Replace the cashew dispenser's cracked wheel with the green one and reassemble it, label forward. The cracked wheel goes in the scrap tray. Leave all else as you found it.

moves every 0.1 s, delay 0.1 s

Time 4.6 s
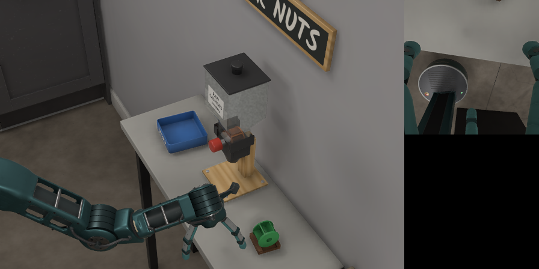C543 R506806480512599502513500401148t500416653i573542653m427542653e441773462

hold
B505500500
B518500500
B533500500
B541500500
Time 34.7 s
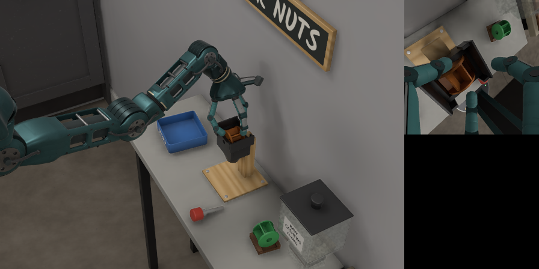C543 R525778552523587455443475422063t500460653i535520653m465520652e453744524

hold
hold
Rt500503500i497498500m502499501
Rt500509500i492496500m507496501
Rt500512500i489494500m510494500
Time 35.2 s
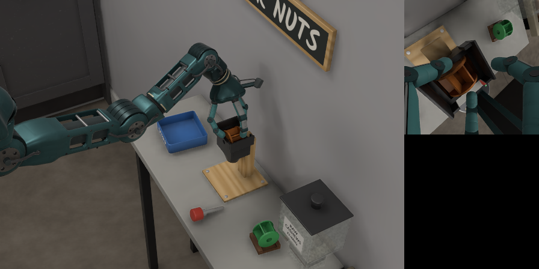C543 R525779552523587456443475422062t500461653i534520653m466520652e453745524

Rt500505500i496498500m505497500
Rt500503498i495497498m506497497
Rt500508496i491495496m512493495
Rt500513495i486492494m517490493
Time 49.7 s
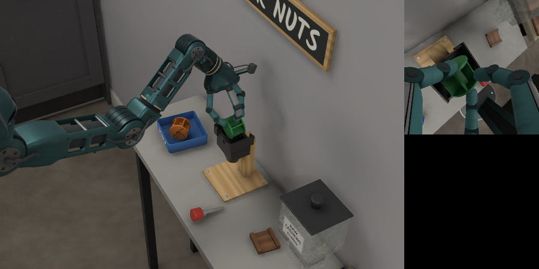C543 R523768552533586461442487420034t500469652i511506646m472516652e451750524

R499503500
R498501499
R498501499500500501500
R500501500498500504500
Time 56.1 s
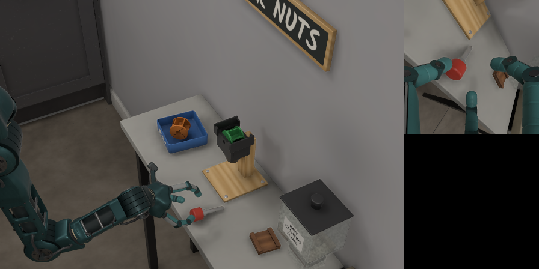C543 R491814513575556535562460432062t500460653i534520653m466520652e400802474

hold
hold
hold
R502506503t500501500i498499500m501499500
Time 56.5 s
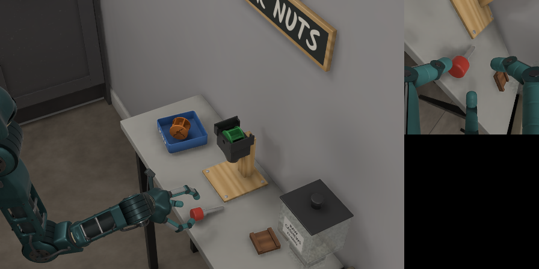C543 R491816512574555539565459436062t500460653i534520653m466520652e399802474

R505513505t500505499i493496498m506497499
R508517506500501500500t500502500i499499500m502499500
R509517507500502500500t500505499i495497499m505497499
R507515506t500499500i502501500m499501500
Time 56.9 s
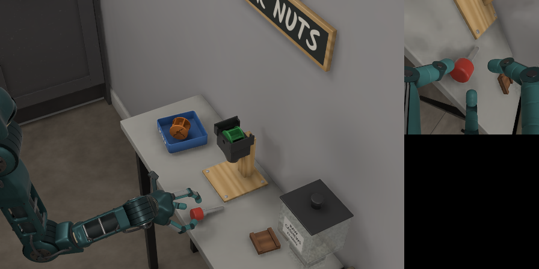C543 R493821514574555538564459435055t500463652i530518652m469518652e399802474

R505511504500501501500i502501500
R504508503
R504506503500501500500
R502504502
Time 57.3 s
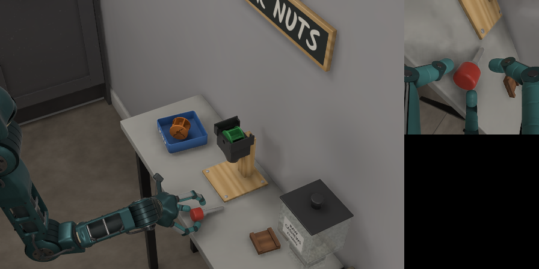C543 R495826516574556537563459434057t500463652i532518652m468518652e400802474

hold
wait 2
Rt500504500i496498500m503498500
hold
Rt500504500
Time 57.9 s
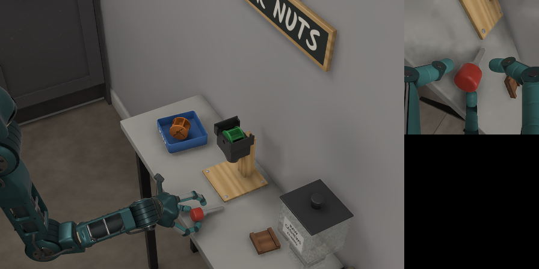C543 R496826516575556536563459434056t500463652i531518652m469518652e400802475

Rt500504500i496498500m503498500
Rt500504501m503498501
Rt500504501i497498501m503498501
Rt500505500i497498500m504498500
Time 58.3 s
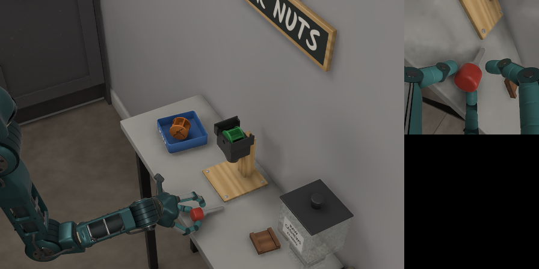C543 R496826516575556536563459434045t500469652i527515652m473516652e400802475

Rt500506500i496498500m505497500
Rt500503500i496497500m502499500
Rt500500499i496498500m500500499
R500500500i496498500m500500499
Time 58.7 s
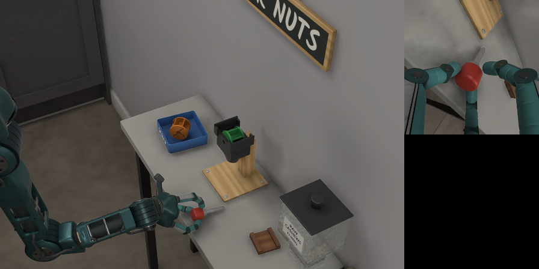C543 R496826516575556536563459434038t500473653i523513652m475515653e400802475

Ri496497500
Ri496498500
Ri496497500
Rt500499500i496497500
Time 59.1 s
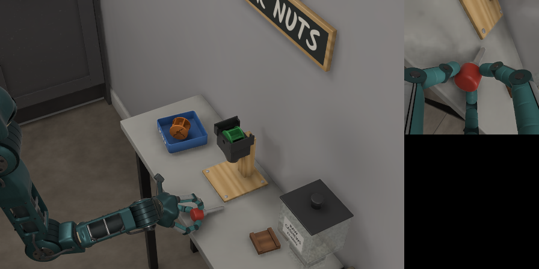C543 R496826516575556536563459434036t500472652i518510653m474515653e400802475

Rt500506498i492495496m509495497
Rt500518493i479488486m523487489
Rt500528487i468482475m534480479
Rt500523489i473484480m530483482
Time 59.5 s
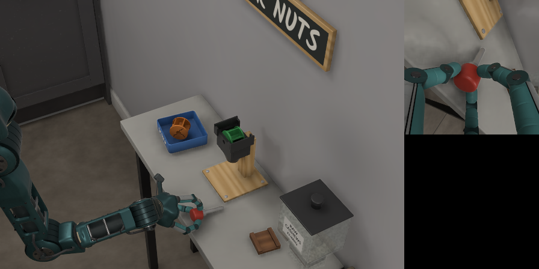C543 R496826516575556536563459434030t500474652i515508651m476514652e400802475

Ri474485481
Ri474485482
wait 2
R500491500
R499481502
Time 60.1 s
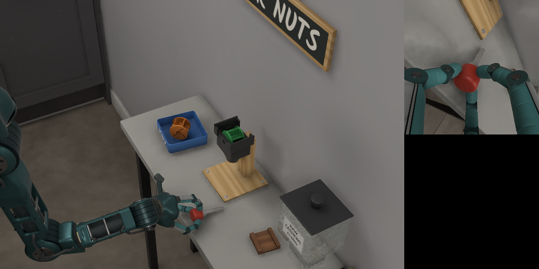C543 R496826516575556536563459434029t500475651i514508651m476514652e400802475

R498468509501500497500
R495462517502499496500
R492458523503499495500t500526486i471484478m533481478
R491457526503499494500t500529484i468482474m537479474
